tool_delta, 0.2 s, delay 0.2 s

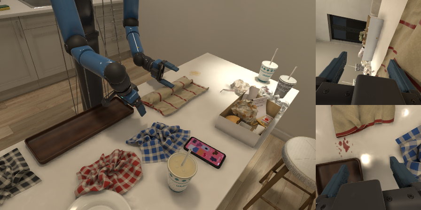R -50 571 686, 29 91 31, 73 0 -68, 94. L 129 540 903, 81 10 -57, -9 99 5, 93. Base. Camera 1560, 6 63 78, 100 -9 0

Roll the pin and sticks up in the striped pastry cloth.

R500501500 L500501508500500500501 B500500500
